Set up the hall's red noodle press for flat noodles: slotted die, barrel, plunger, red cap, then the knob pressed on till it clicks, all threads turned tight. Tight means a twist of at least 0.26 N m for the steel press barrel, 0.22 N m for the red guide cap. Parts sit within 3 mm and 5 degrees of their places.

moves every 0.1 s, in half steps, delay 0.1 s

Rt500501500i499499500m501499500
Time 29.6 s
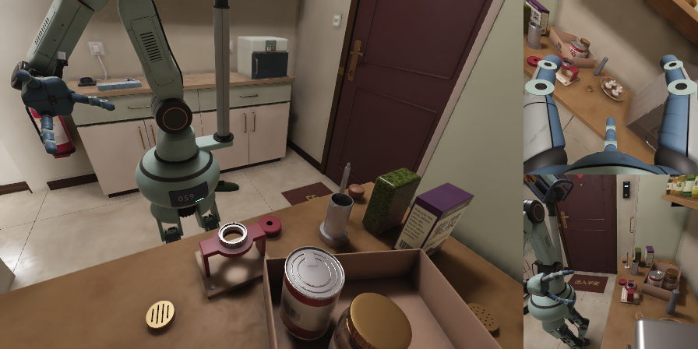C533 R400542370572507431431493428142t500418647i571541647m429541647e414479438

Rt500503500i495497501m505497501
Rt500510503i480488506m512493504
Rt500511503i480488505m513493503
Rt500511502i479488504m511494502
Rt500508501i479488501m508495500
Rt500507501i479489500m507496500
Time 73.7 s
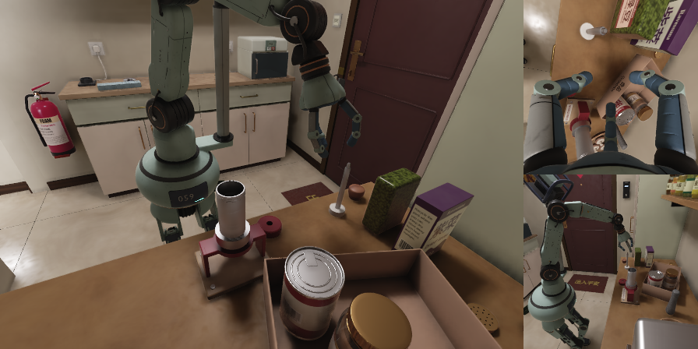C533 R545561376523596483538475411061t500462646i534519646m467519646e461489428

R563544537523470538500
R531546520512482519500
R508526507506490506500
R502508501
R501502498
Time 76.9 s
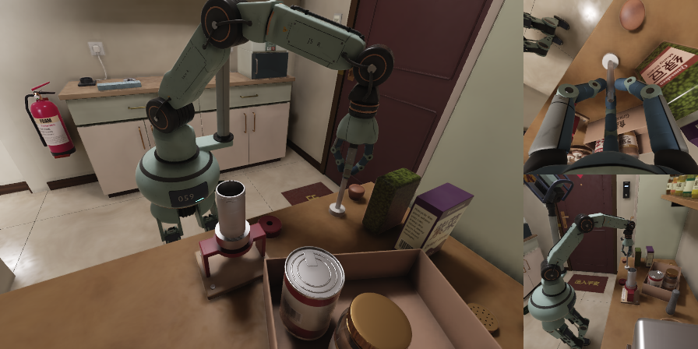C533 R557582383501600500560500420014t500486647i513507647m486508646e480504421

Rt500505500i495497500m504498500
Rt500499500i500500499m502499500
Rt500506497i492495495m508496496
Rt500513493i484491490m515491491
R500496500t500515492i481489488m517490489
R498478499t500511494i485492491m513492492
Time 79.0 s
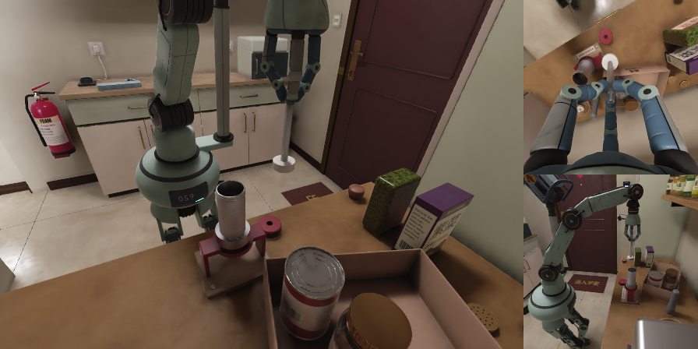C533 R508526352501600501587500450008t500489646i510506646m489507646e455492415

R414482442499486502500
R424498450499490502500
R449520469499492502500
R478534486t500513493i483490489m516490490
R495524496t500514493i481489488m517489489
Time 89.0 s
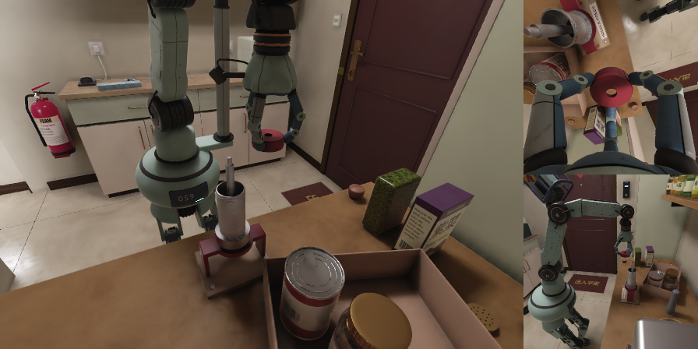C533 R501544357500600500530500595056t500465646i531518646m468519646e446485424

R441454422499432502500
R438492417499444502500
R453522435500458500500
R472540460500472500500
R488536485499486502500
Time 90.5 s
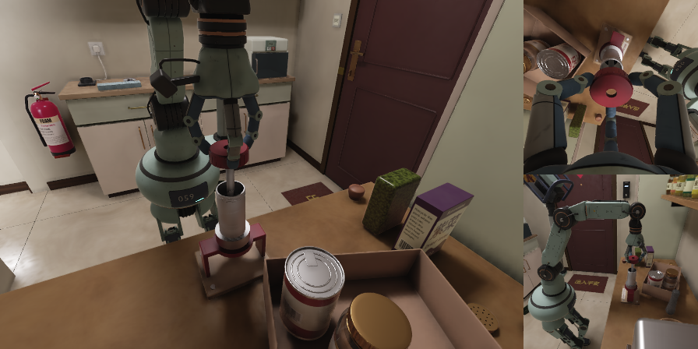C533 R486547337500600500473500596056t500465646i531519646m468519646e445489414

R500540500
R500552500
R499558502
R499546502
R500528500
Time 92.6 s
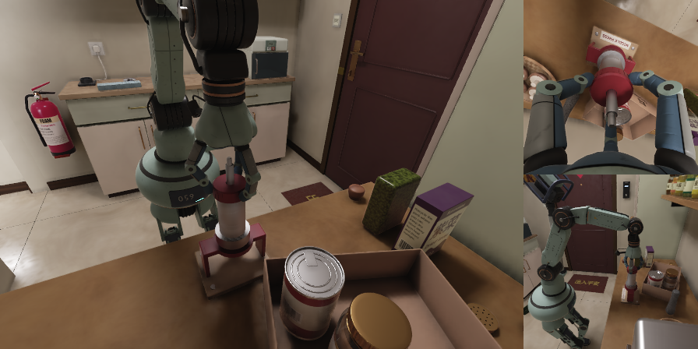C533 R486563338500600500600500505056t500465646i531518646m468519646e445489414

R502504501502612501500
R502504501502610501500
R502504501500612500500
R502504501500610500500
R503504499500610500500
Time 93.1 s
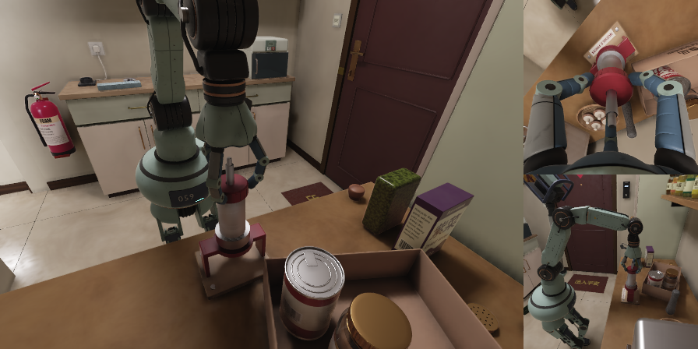C533 R486563338500600500562500421056t500465646i531519646m468519646e445489415

R503504499500610500500
R503504499500610500500
R503504499503612499500
R503504499501612498500
R503504497500612500500
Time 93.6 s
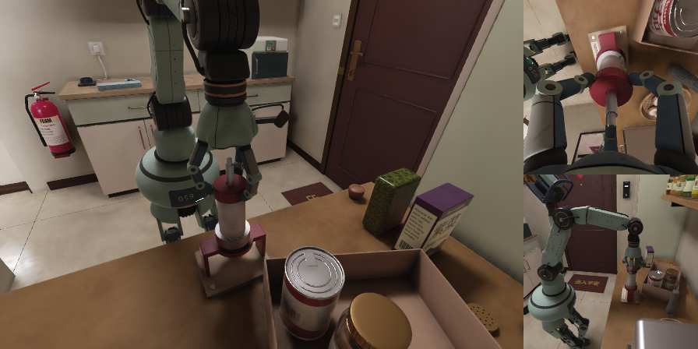C533 R486563338500600500464500407056t500465646i531519646m468519646e445489414

R503502497500614500500
R501504496500612500500t500531487i463477479m538476478
R501504498500610500500
R501502498500612500500
R501502496500612500500
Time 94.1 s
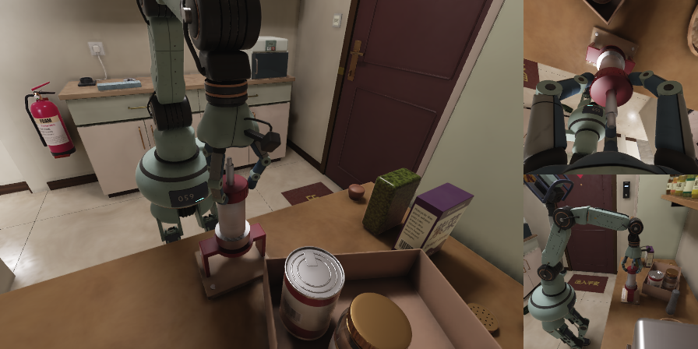C533 R486563337500600499400500496056t500465646i531518646m468519646e446489414

R501504496500610500500
R501504498500608500500
R501502498500588500500
R501502498500564500500
R501502498500534500500
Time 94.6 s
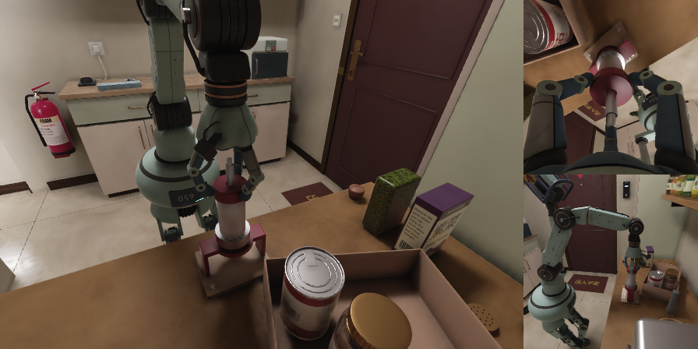C533 R486563337499600500429500570056t500465646i531518646m468519646e446489414

R501502498500512500500
hold
hold
R501500498
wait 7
R501502498t500522492i473483488m528481487
Rt500507498i491495498m509494498
Rt500499500i501500500m499501500
R501504498500496500500t500497500i503501500m497502500
R501504498500476500500t500494500i504502500m496502500
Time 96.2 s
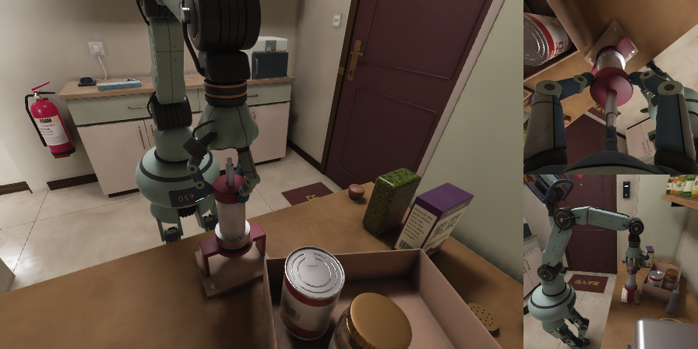C533 R486563337499600500436500577060t500463646i533520646m466520646e446489414

R501502498500452500500t500492500i506502500m495502500
R500500500500424500500t500494501m496502501
R500500500500402500500i503501501m498501501
R500500500501394498500
R500500500501392498500
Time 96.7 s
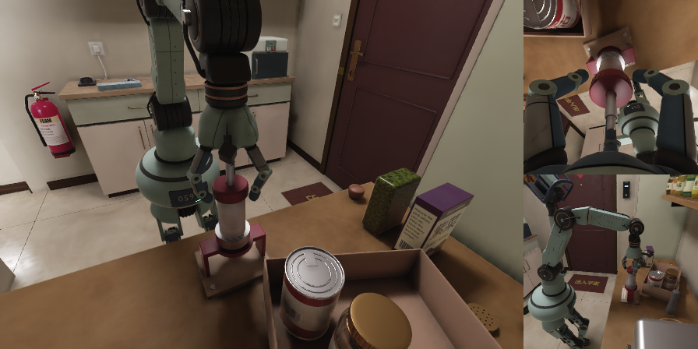C533 R486564337499600500402499521073t500455647i539522646m461523647e446490413

R500498500500390500500
R500500500500392500500
R500500500500390500500
R499500502500390500500
R499500502500392500500
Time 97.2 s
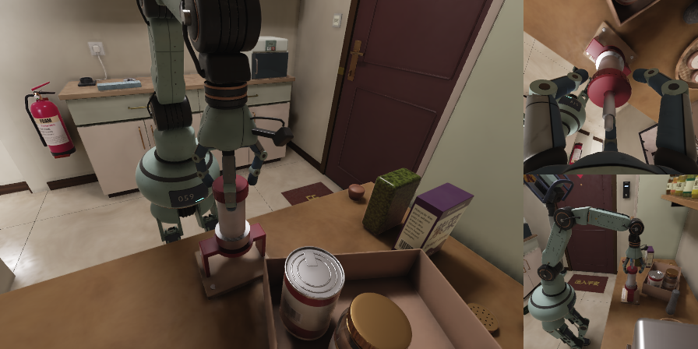C533 R486564337499600500432499426073t500455647i539522647m461523647e446489414

R500500500500390500500
R500500500500390500500
R500500500500390500500
R500500500500390500500
R500500500500390500500
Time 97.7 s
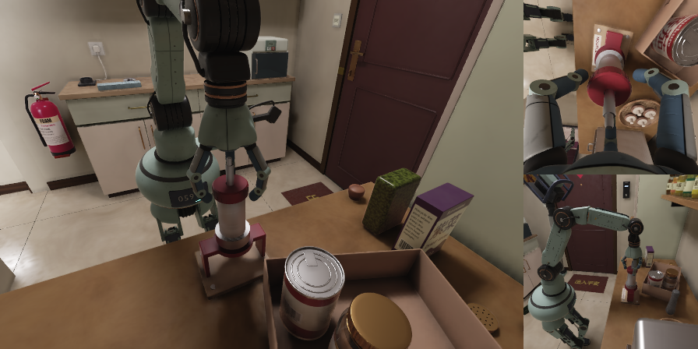C533 R486563337500600499520499402073t500455647i539522647m461523647e446489414

R500500500500390500500
R500500500500390500500
R500500500500390500500
R500500500500388500500
R500502500500390500500
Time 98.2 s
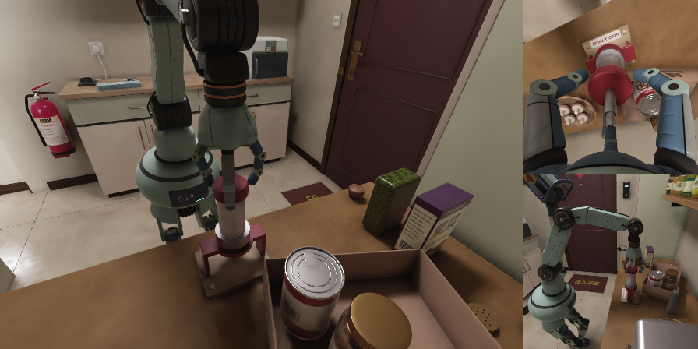C533 R486563337501600500598499478073t500455647i539522647m461523647e445489414

R500502500499392502500
R500500500499390502500
R500498500500388500500
R500500500500390500500
R500500500500392500500
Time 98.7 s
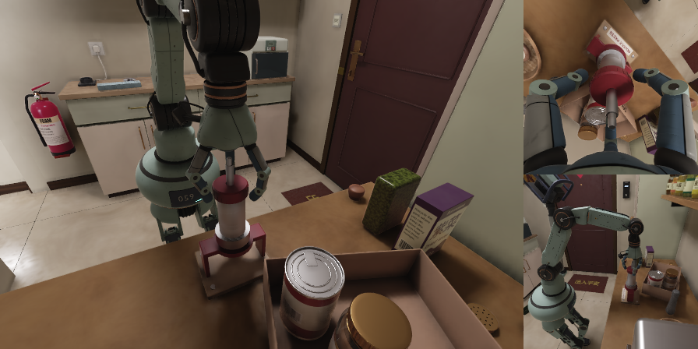C533 R486563337500600500568500574073t500455647i539522647m461523647e446489414

R500500500500390500500
R500500500498394499500
R500500500498414499500
R500500500500438500500
R500500500500466500500
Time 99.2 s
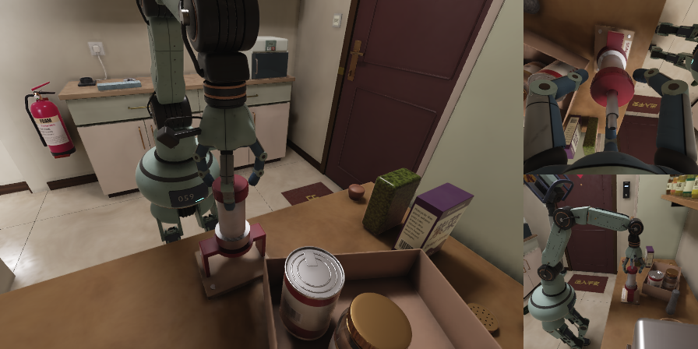C533 R486564337500600499488501599073t500455647i539522647m461523647e445489414

R500500500500490500500
hold
hold
Rt500505500i495498500m504497500
hold
Rt500505500i495497500m504497500
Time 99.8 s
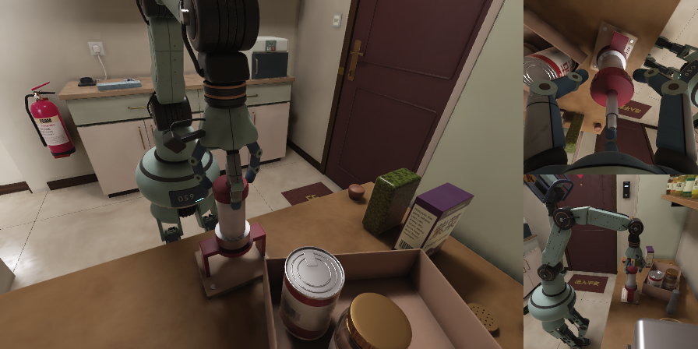C533 R486563337500600500473500596069t500458647i537521647m463521647e446489414

Rt500505500i495497500m505498500
Rt500505500i495497500m505498500
R500500500500504500500t500505500i500500499m501500500
R500500500500524500500t500501499i497498499m502499499
R500502500500548500500t500513496i482490494m517490494
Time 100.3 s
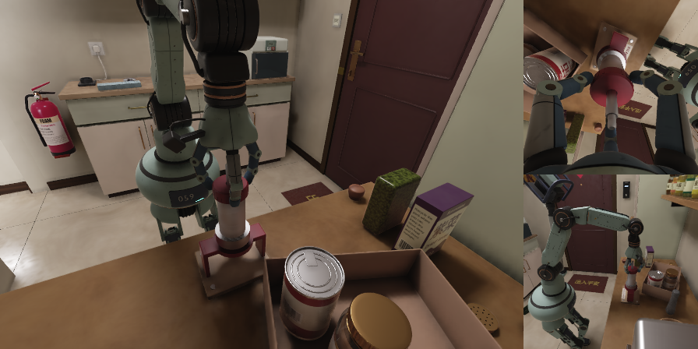C533 R486563337500600500477500597061t500463647i534520647m466520647e445489414

R500500500500576500500t500525490i467482485m532481485
R498500499500598500500t500533486i458477476m540477477
R498500499500606500500
R499498502500610500500t500531486
R499498502500610500500
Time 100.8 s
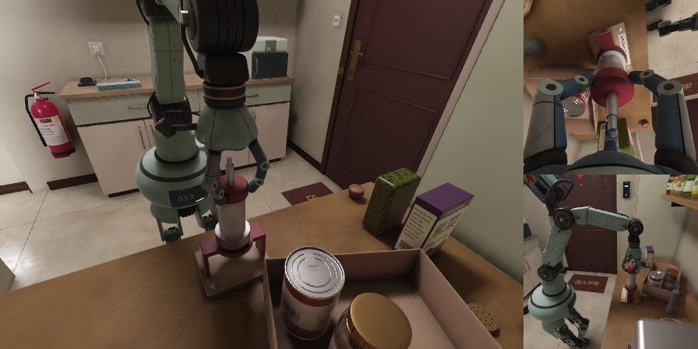C533 R486564337500600499547500588056t500466646i533518646m468519646e445489414

R499498502500608500500
R499498502500610500500
R499498502500610500500
R501498503500610500500
R501498503500610500500i458479477
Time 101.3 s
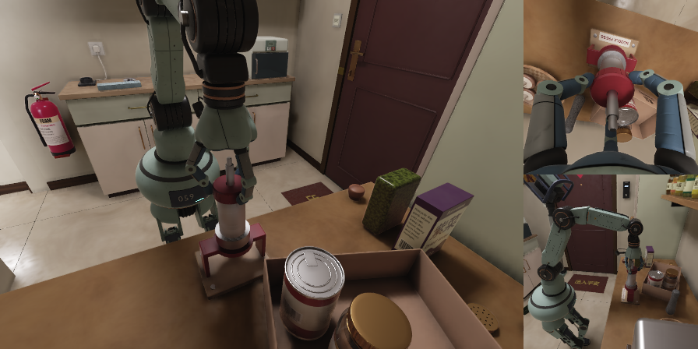C533 R485564337500600499600500493056t500466646i533518646m468519646e445489414

R501498503500610500500
R502498501500610500500
R502498501500610500500
R502498501500608500500
R502498501500610500500
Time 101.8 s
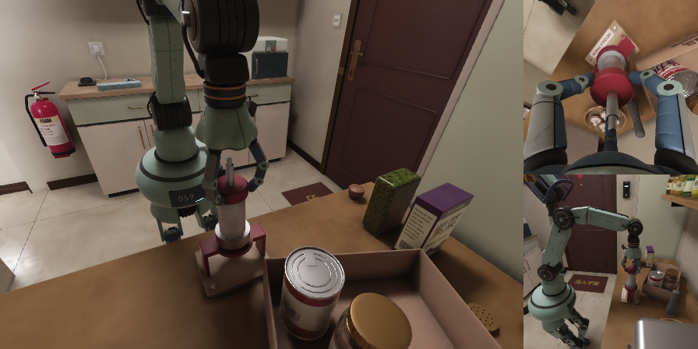C533 R486564338499600500543500410056t500466646i532518646m468518646e445489414

R502498501500610500500
R503498499500610500500
R503498499500610500500
R501498498500610500500
R501498498500612500500
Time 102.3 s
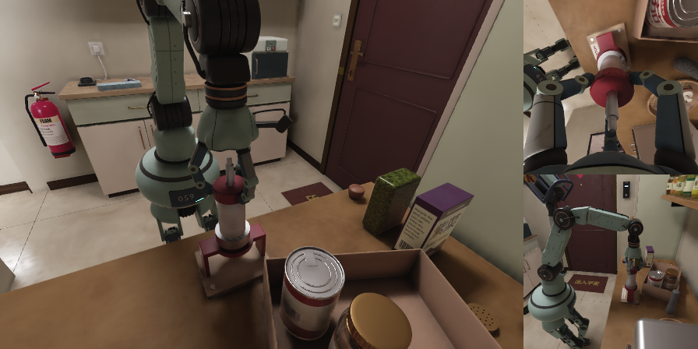C533 R486564338500600500444500417056t500466646i532519646m467518646e446489414

R501498498500610500500
R501498498500608500500
R501498498500610500500
R500498500500612500500
R498498499500610500500
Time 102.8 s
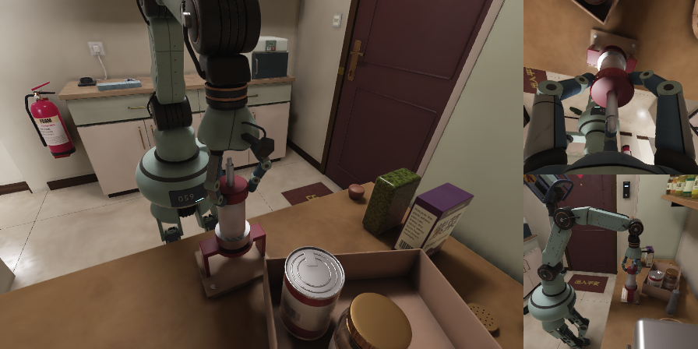C533 R487564338500600500400500508056t500466646i532519646m467518646e446489414

R498498499500606500500
R498498499500586500500
R500498500500560500500i459479477m540479478
R500498500500534500500
hold
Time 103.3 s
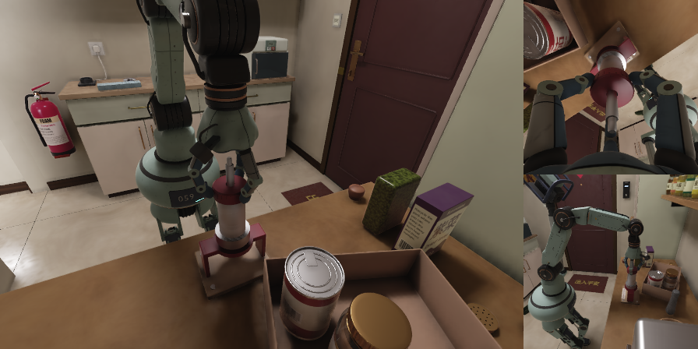C533 R486564337500600500435500576056t500466646i532519646m468519646e446489414

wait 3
R499496502
hold
Rt500530487
hold
Ri458480477
hold
Rt500516495i476489492m522489492
Rt500499500i500499500m501500500
R499496502t500498500i502501500m498501500
Rt500496500i503502500m497502500
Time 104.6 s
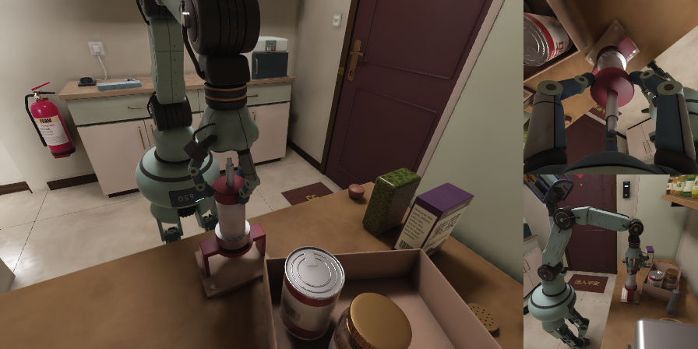C533 R486564337500600500436500577058t500465646i533519647m467519646e446489414

R500498500500488500500t500493500i505503500m495503500
R500498500500466500500t500492500i504503500m495503500
R500500500500438500500t500495500i502502500m497502500
R500500500500412500500
R499502502500396500500
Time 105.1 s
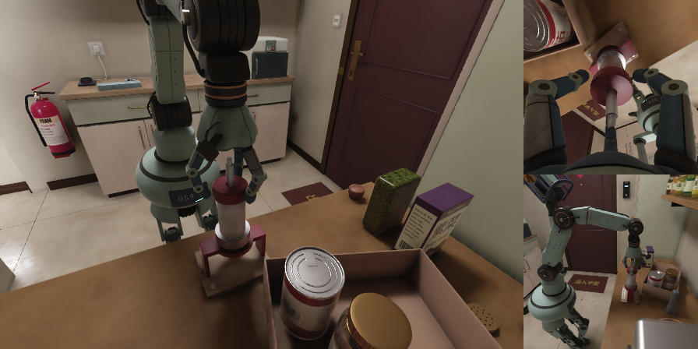C533 R486564337500600500419500558072t500456646i538522647m461522646e446489414

R499502502500390500500
R500500500500390500500
R498498499500390500500
R498500499500392500500
R500500500500392500500
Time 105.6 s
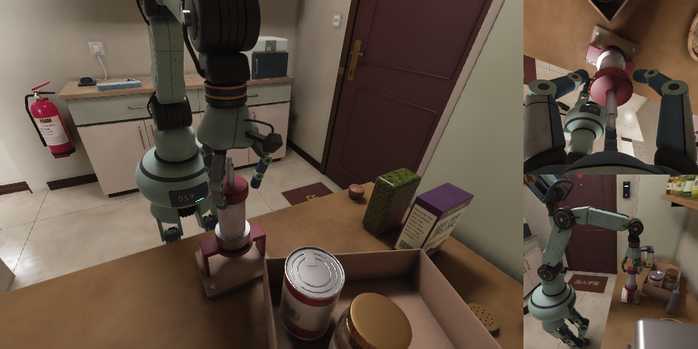C533 R486564338500600500413500451073t500456646i538523647m461522646e445489414

R500500500500390500500
R500500500501390498500
R500500500501404498500
R500500500500426500500
R500500500500454500500
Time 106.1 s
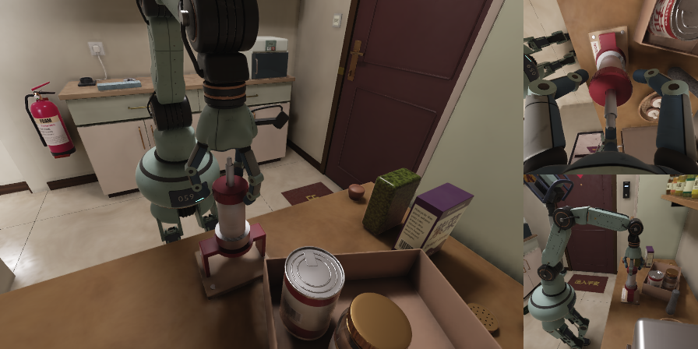C533 R486564338500600500491500400073t500456646i538523647m461522646e445489414

R500500500500480500500
hold
hold
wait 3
R500502500
hold
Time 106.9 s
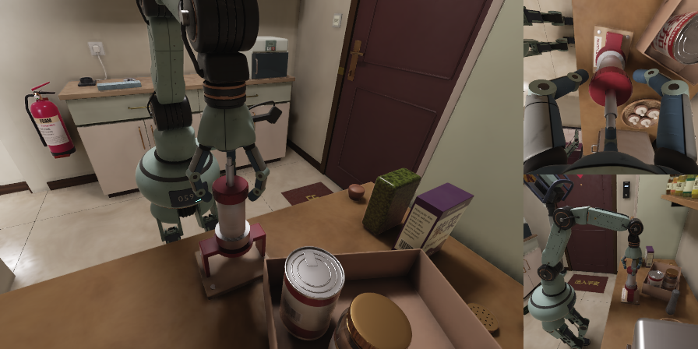C533 R486564338500600500505500400073t500456646i538523647m461522646e445489414

hold
hold
Rt500505500i496497499m504497500
Ri496497499
Ri496497500m504498500
Rt500504500i496498500m504498500
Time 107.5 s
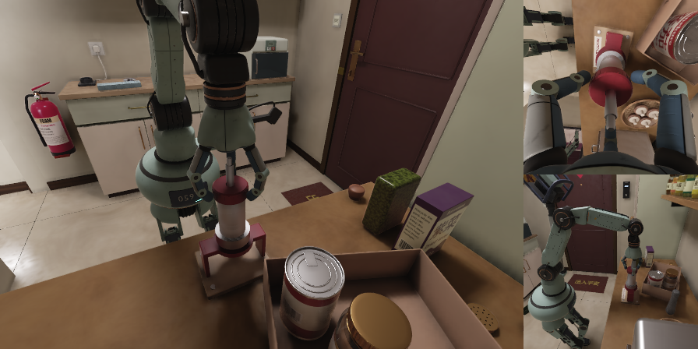C533 R486564338500600500505500400064t500460646i535520646m465520646e445489414

Rt500504500i496498500m504498500
R500500500500504500500t500501500i496498500m504498500
R501500498500522500500t500505499i493496498m507496498
R501500498500544500500t500518495i478487492m522487492
R500500500500572500500t500530489i465480482m535479482
